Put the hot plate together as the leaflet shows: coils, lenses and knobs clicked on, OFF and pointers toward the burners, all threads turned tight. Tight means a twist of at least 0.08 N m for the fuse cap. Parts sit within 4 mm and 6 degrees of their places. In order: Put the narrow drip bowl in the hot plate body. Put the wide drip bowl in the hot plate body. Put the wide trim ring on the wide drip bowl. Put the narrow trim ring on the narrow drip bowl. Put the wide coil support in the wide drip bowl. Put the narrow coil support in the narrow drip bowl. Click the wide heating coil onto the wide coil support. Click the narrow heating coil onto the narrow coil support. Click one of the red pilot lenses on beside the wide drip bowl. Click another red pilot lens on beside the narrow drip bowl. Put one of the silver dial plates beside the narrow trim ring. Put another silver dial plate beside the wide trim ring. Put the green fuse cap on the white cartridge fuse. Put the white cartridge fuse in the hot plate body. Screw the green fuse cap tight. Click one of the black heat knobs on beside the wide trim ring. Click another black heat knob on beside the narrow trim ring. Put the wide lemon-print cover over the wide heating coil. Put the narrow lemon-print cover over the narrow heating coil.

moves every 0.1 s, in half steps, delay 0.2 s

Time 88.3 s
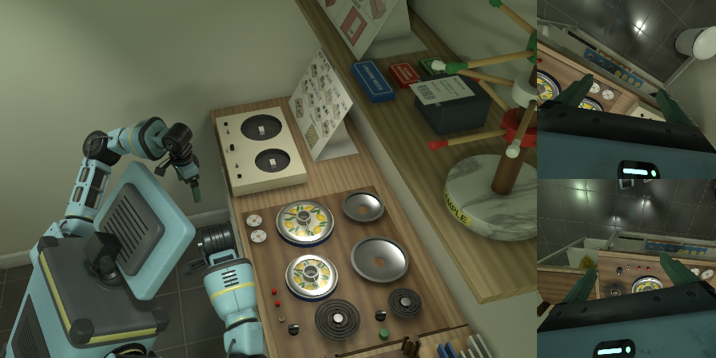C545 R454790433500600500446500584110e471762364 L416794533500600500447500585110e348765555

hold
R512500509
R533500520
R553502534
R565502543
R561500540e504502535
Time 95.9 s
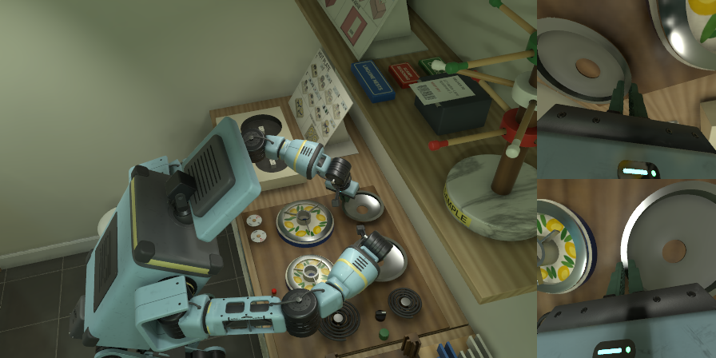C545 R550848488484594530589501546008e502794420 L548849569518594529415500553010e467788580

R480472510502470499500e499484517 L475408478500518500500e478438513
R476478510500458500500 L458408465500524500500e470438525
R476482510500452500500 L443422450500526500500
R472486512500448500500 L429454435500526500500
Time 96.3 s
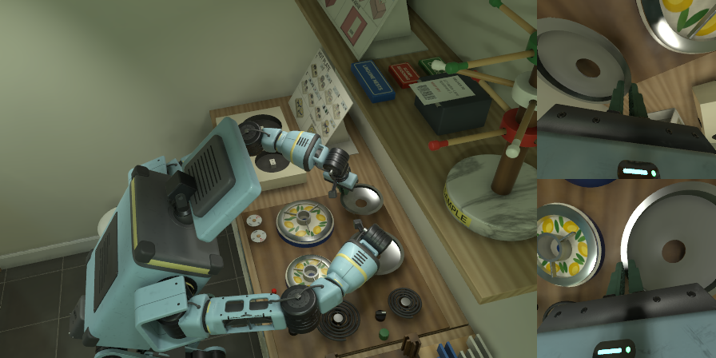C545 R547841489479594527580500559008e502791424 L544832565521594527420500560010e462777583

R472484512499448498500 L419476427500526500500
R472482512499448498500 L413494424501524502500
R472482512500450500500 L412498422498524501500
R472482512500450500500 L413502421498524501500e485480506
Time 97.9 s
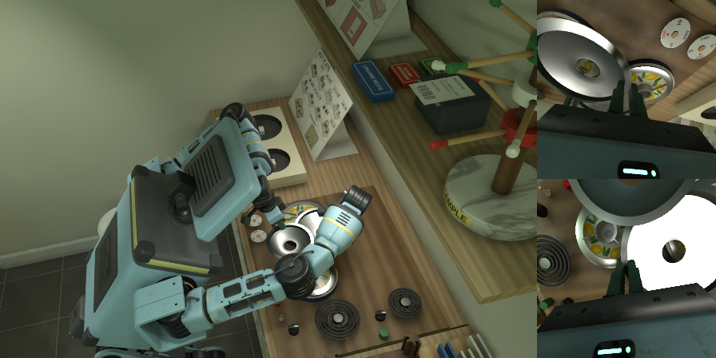C545 R529830497467594492479501598008e499786442 L490823517531594512464500593010e456765585

hold
B500501501
B500505505
R501500502 B501511510
B502518516
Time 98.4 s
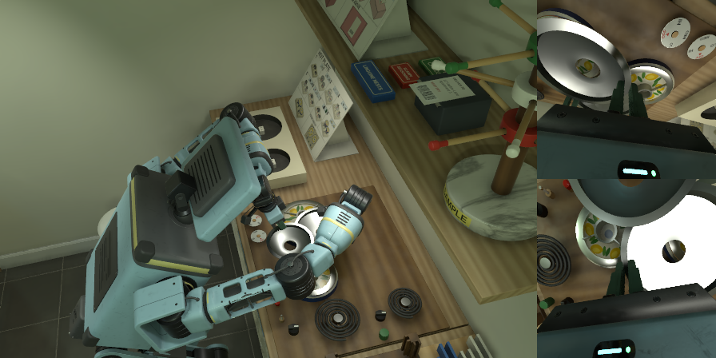C545 R529830498467594492478501598008e499786444 L490823518531594512464500593010e455765586

B503524521
B504528525
B504531528
B504534530
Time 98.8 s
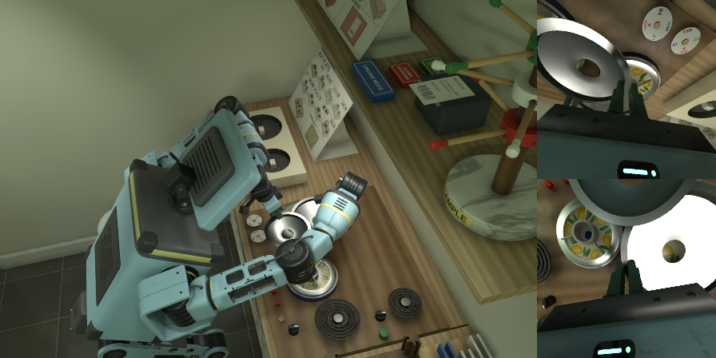C545 R527830516468594490472501596008e500786460 L486823534530594514458500591010e448765599

B504535531
B504536531
B504535531
B504533529
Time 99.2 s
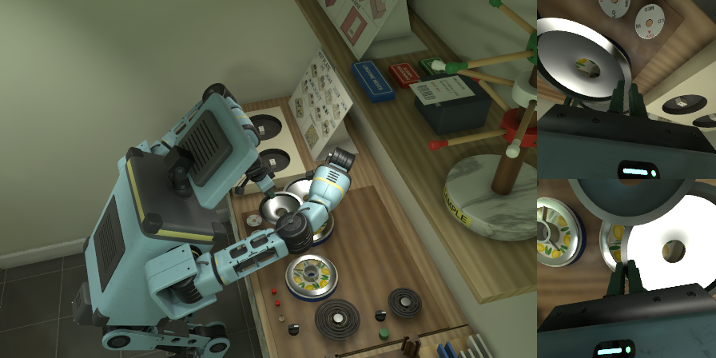C545 R521830544469594487464501593008e500786486 L479823558529594517450500587010e435765620

B503529526
B503525523
B503521519
B502516514
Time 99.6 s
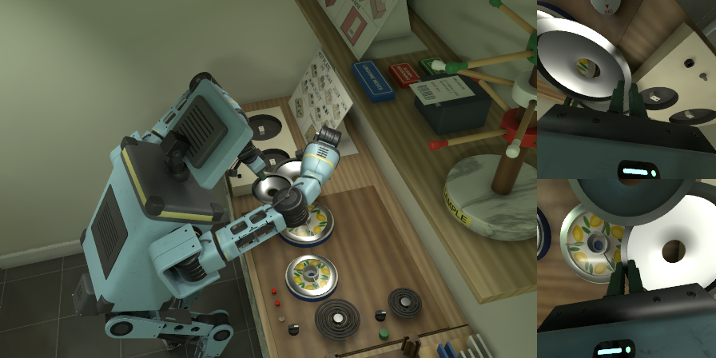C545 R514830568470594484456501590008e497786508 L471823579528594519443500582010e422765636

B501510508
B501504504
B503506506
B506513513
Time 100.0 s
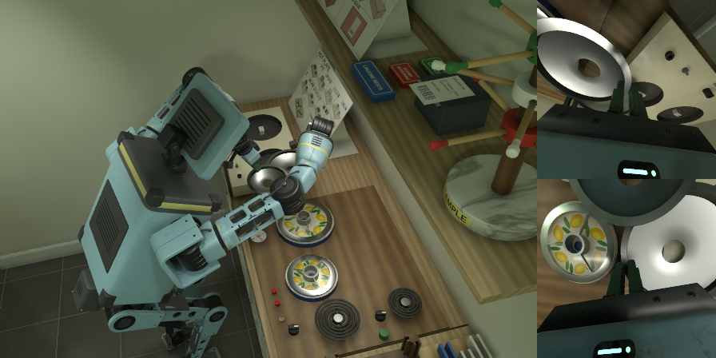C545 R511830577470594483454501589008e496786517 L467823586527594520441500581010e417765642

B509522520
B510526524
B510525523
B508519517
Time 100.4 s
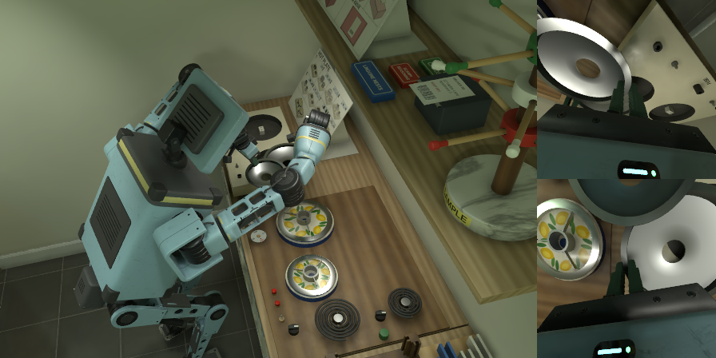C545 R507830592471594482449501586008e495786531 L463823600526594521437500578010e410765653

B504510509
hold
B500500500
B501501501
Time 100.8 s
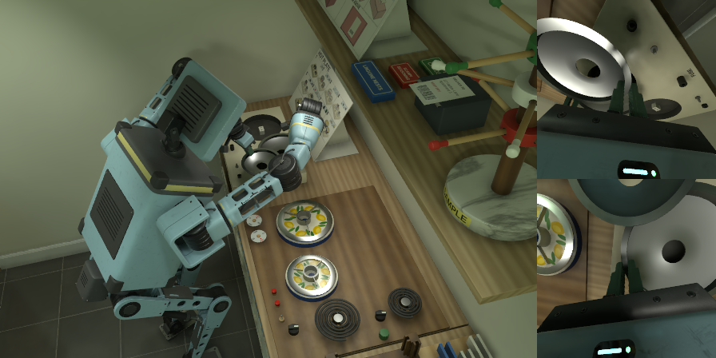C545 R504830603472594481446501584008e494786541 L460823609525594522434500575010e405765660

B501502503
B501504504
B502505504
B503505504
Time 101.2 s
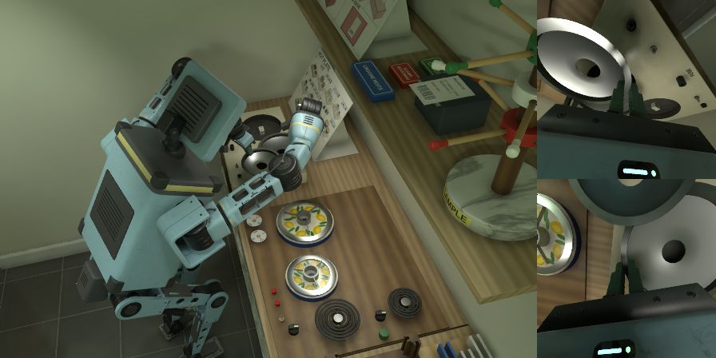C545 R504830604472594481446501584008e494786543 L460823610525594522434500575010e404765661

B503506505
B503507506
B503507507
B503508508
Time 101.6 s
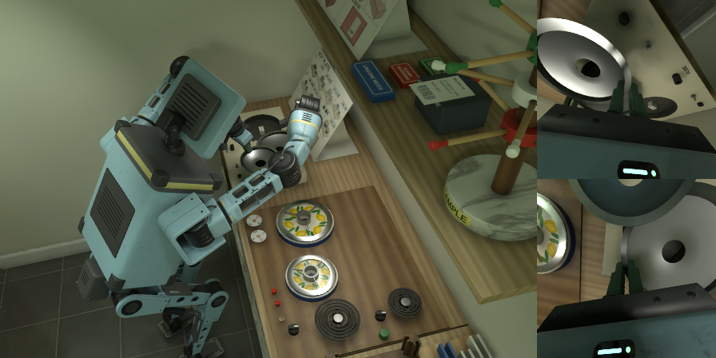C545 R502830609472594480444501583008e494786547 L458823614525594522433500574010e402765664

B503508508
B504509508
B504509508
B504510509
